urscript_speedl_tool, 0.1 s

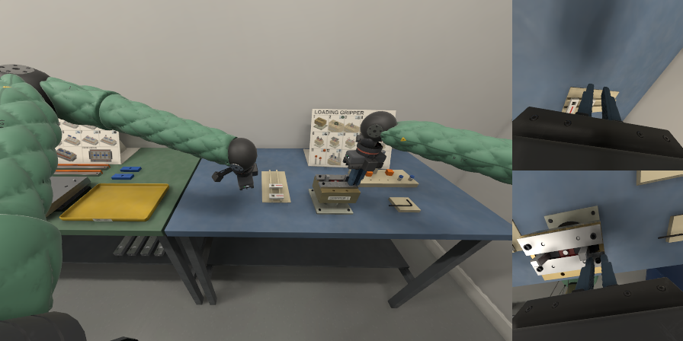R 358 398 484, 0 100 0, 100 0 5, 14. L -41 412 502, 0 87 50, -19 -49 85, 15. Base. Camera 526, 0 58 81, 100 0 0

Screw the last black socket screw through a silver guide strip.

speedl(in_tool([0.000, 0.000, 0.000, 0.00, 0.00, -1.02]), a=5) # right
rq_move(224) # right
speedl(in_tool([0.000, 0.000, 0.000, 0.00, 0.00, 0.00]), a=5) # left
rq_move(219) # left
set_base([0.000, 0.000, 0.00])
